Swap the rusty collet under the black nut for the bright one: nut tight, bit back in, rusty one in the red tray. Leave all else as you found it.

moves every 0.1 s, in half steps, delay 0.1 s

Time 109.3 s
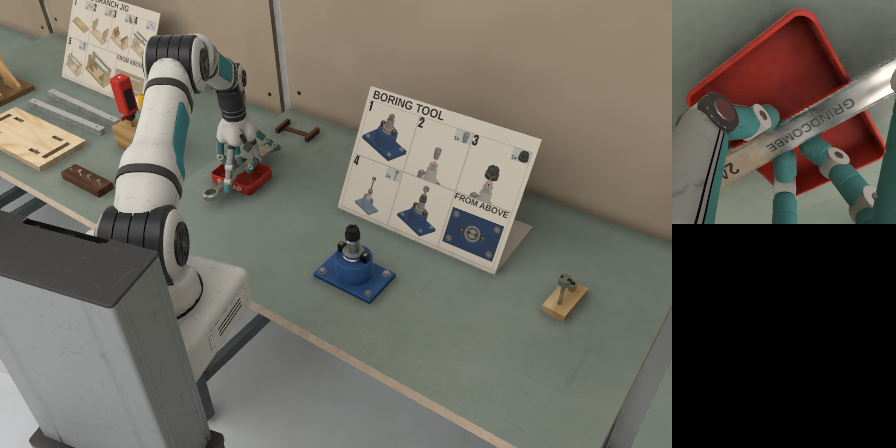C540 R429755612500600500415500553024t500480646i603466637m511517646r489517646l396466637e423639525

R502486499
R501474498
R501448498i496501502
R501426496502502501500i495502503m497491496
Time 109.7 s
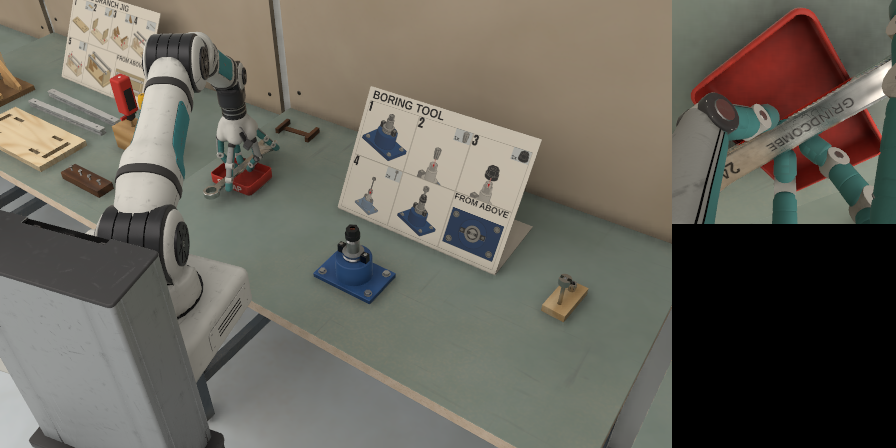C540 R429751612500600500415500553024t500480646i598468641m511517646r489517646l400467640e423635524

R503410488502506501500
R507410475500510500500i496501502r503492497
R513420454500520500500
R519438433499530502500
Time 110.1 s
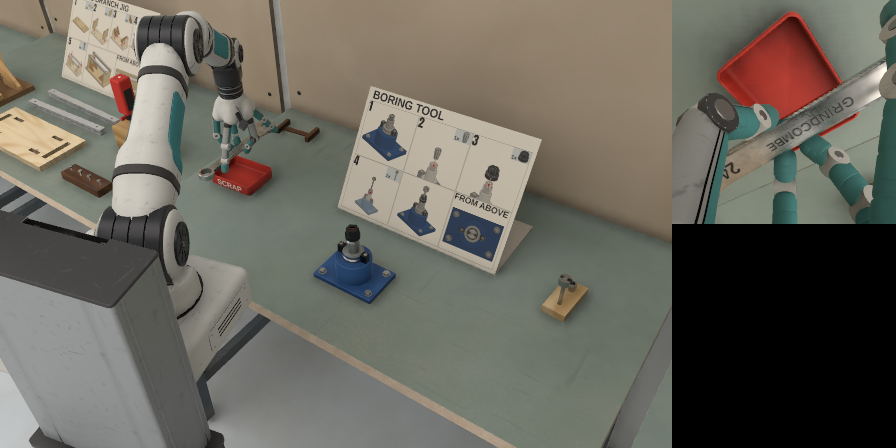C540 R429736610500600501418500557024t500480646i593470643m512516646r489517646l400467640e423626519

R524462417498538501500i497501501r502492496
R527480408498544499500
R526492403498546499500
R526494401500546500500
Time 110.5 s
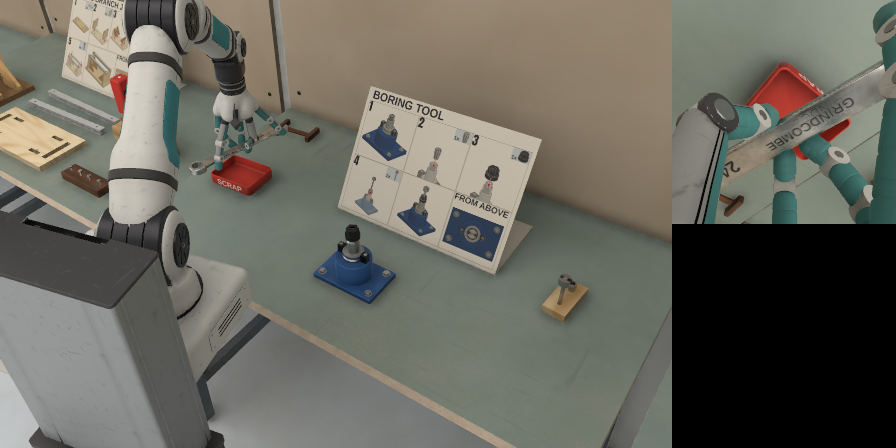C540 R434728594500600501435500576024t500480646i590471645m512516646r489516646l400467640e425610508

R528494402500546500500
R528494402498546499500
R528494404498546501500
R526494403498546501500
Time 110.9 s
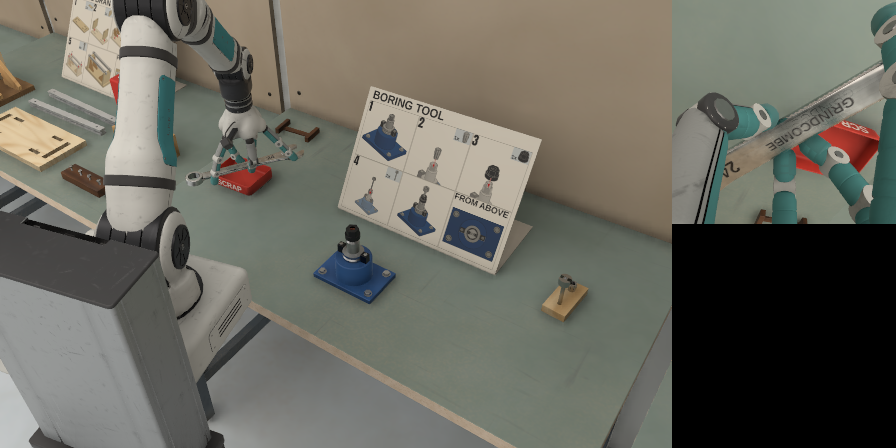C540 R440727574500600501465499594024t500480646i589471645m512516646r489516646l400467640e427599495

R526494401500546500500
R528496402500546500500
R528496404498546499500
R528494404498544499500t500511494m498492496r501492496
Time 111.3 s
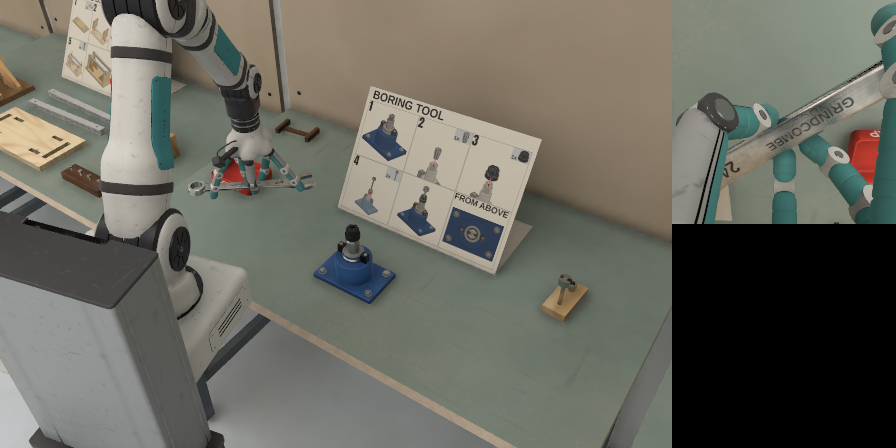C540 R446727551500600501503499600024t500480646i589471645m512516646r489516646l400467640e429590480

R530496405498544499500
R532498411500542500500
R540504434500530500500
R545508459498516499500
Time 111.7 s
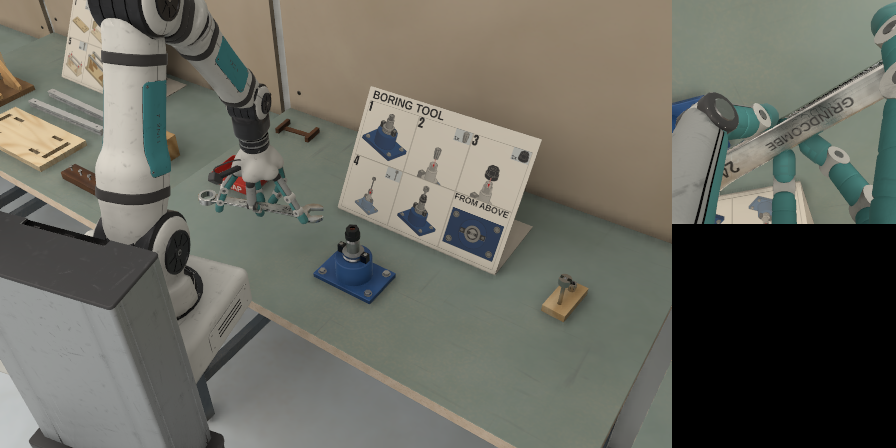C540 R452727532500600501534499594024t500480646i589471645m512516646r489516646l400467640e430586470

R540508478498506499500
R528506489
R516502494500500500500
R511500497
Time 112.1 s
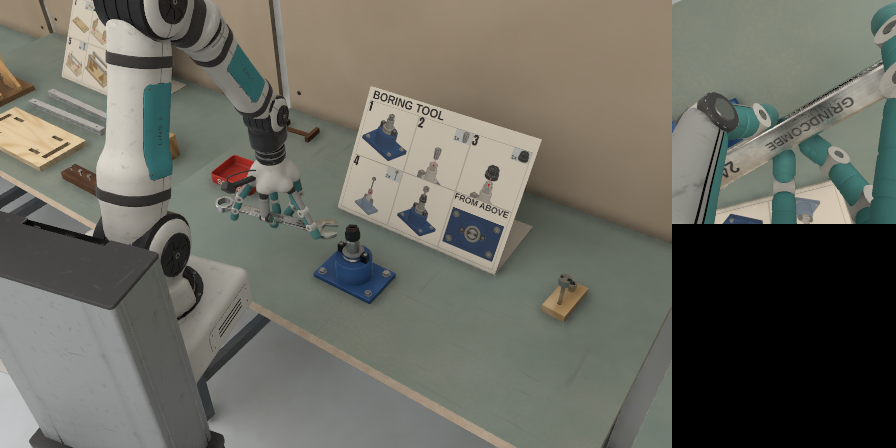C540 R459729528500600500538500592024t500480646i589471645m512516646r488516646l400467640e432587470

hold
hold
hold
hold
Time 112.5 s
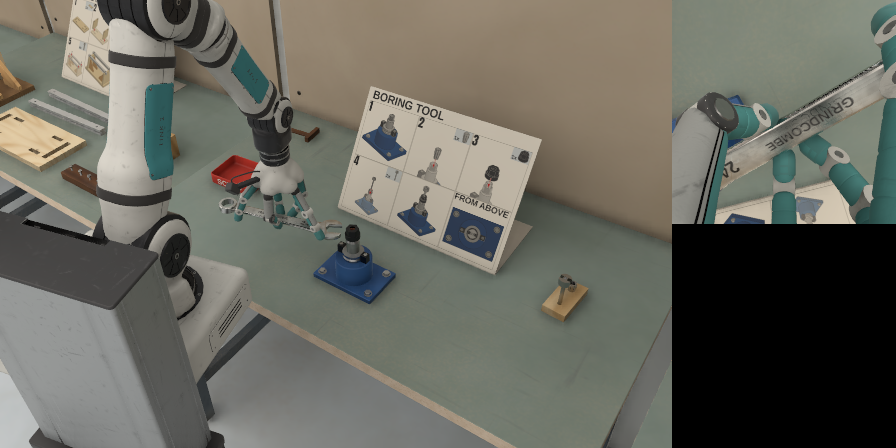C540 R461729528500600500538500592024t500480646i589471645m512516646r488516646l400467640e433587471

hold
Rt500512494m499492497r501492497
R499498498
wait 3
R507494498500502500500
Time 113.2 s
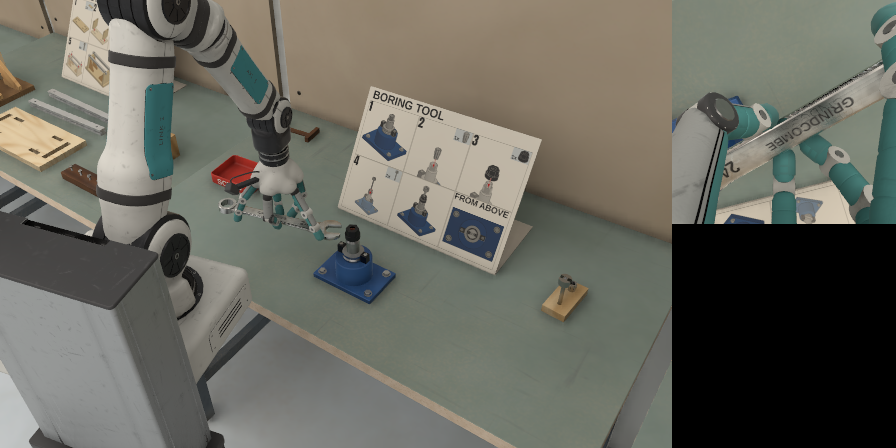C540 R461729528500600500538500592024t500480646i589471645m512516646r488516646l400467640e433587471

R515492498
R522492496
R524494495
R525496493
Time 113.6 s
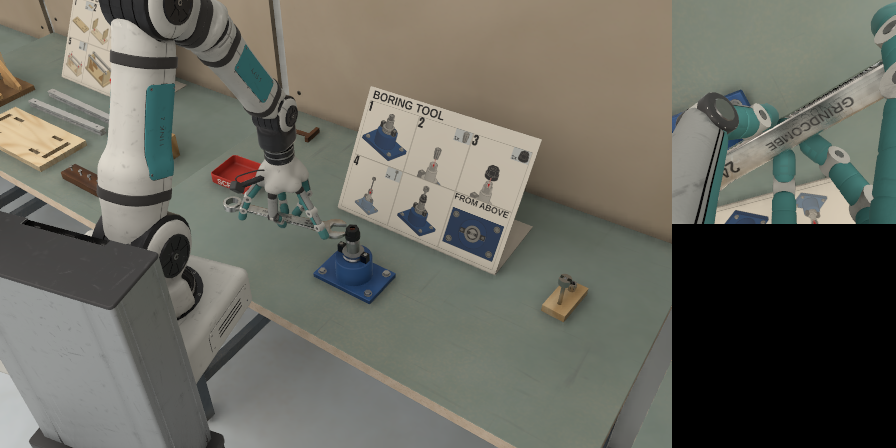C540 R464728528500600500539500592024t500480646i589471645m512516646r488516646l400467640e433587471

R524498495
R524498495
R523496494
R516496494
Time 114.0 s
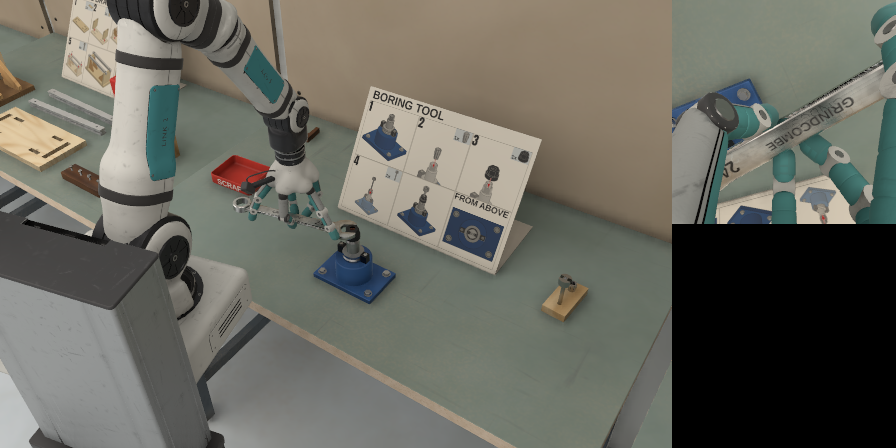C540 R469729527500600500539500592024t500480646i589471645m512516646r488516646l400467640e436588471

R511496497
hold
R502496499
Rr500491497
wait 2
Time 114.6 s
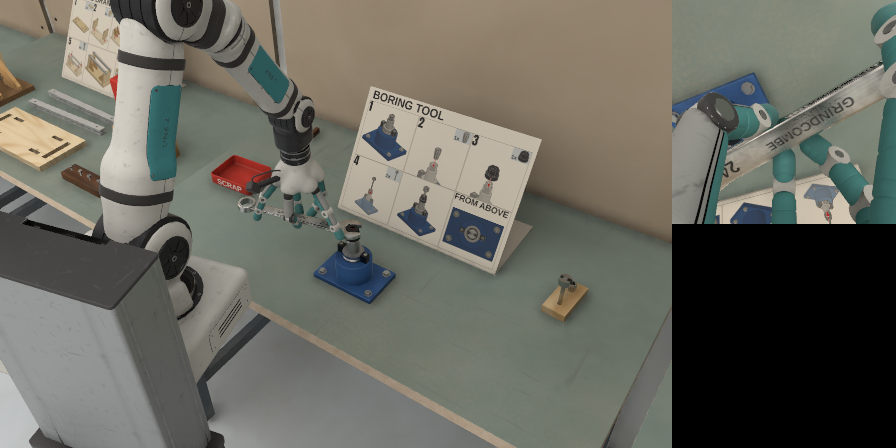C540 R471729527500600500539500592024t500480646i589471645m512516646r488516646l400467640e437588471

R498496493500494500500
R497498489500488500500
R496498484500486500500
R497496482500482500500
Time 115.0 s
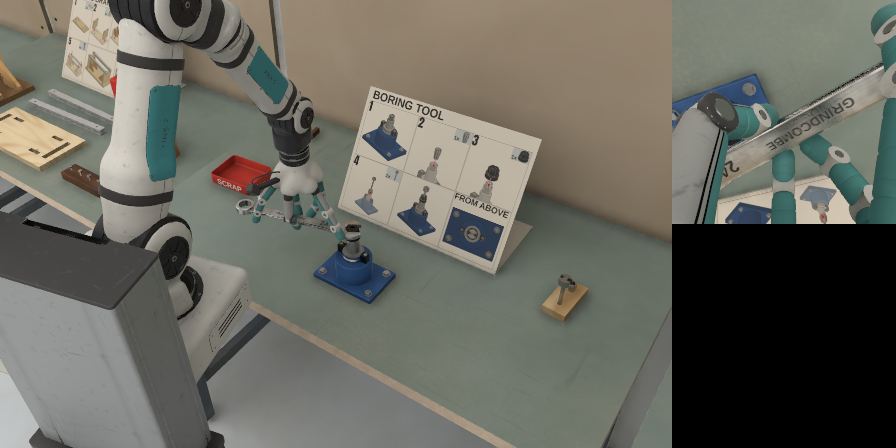C540 R471729526500600500533500594024t500480646i589471645m512517646r488516647l401466640e436587470

R496498478500476500500
R494498471500472500500m499488495r502490495
R494498463498466499500
R494498457498460499500
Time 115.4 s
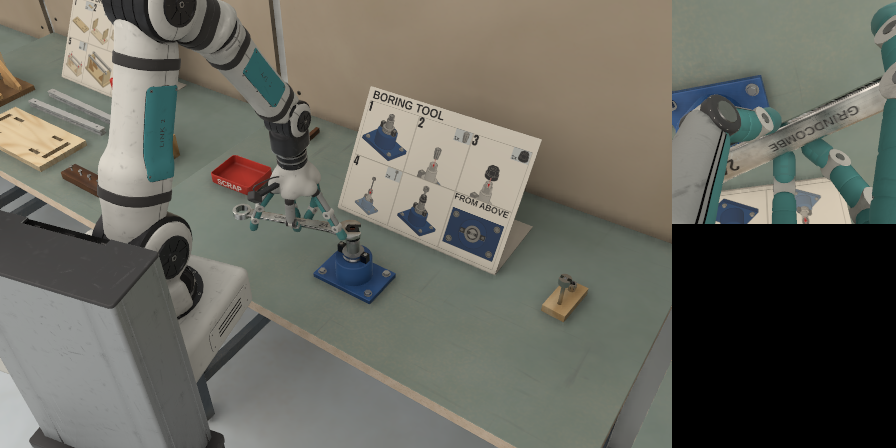C540 R470728522501600501515499599026t500483645i589471645m511520647r487518647l402463640e435586467

R497500447499454502500
R501498440499448502500
R508498438498444499500
R513498439498446499500
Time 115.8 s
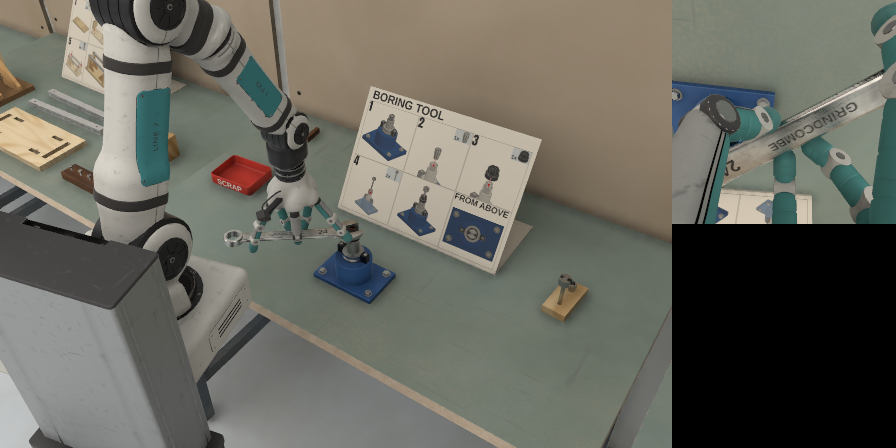C540 R470728510501600500480500598025t500481646i589471645m512518647r488517646l400466640e433584461

R518498445499446502500
R523498448500446500500
R529498450498446499500
R532496453498444499500
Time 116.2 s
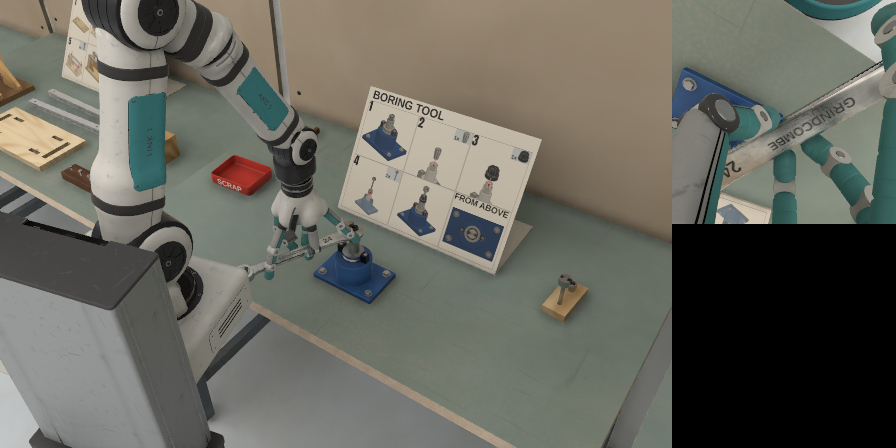C540 R474729500500600500443500582025t500481646i589471645m513517647r488517646l400467640e433583457

R538496457500444500500
R541498460500444500500
R545498465500442500500
R548498470498442499500t500510495
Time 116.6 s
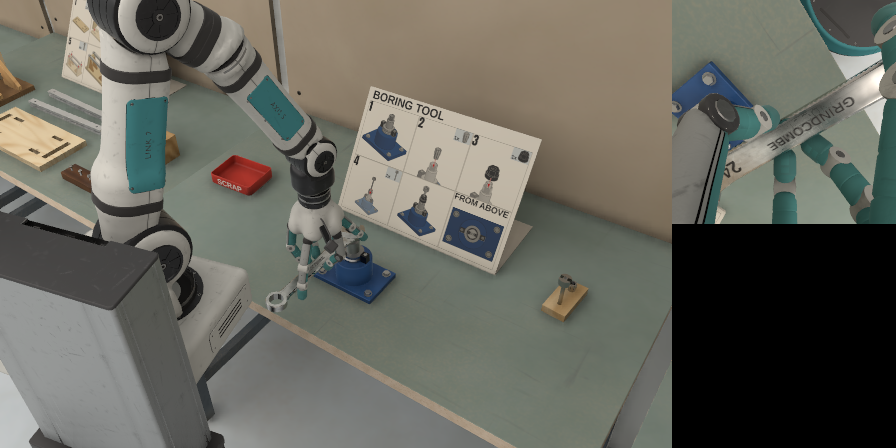C540 R483729491499600500414499552025t500481646i589471645m513517647r488517646l400467640e436584455

R551498475499444498500
R553498482501444498500
R555496489500444500500
R554496493500446500500
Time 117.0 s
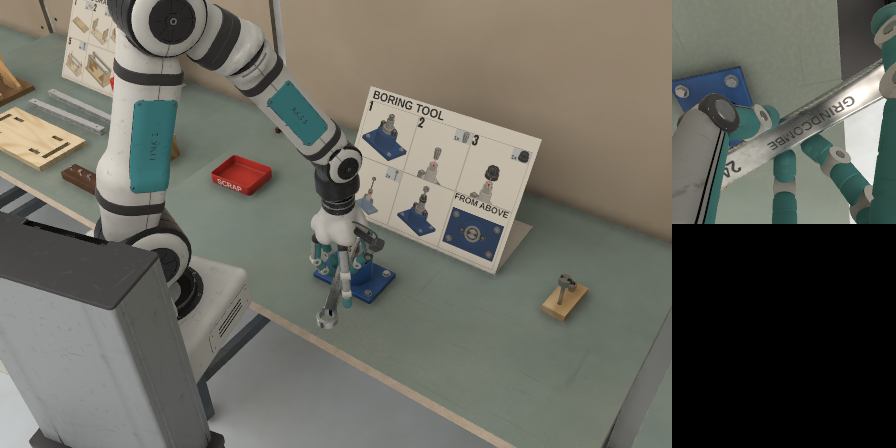C540 R494729488500600500401500513025t500481646i589471645m513517647r489517646l400467640e442585456

R544496498501456498500
R532498499501468498500
R519498493
R511498482500494500500
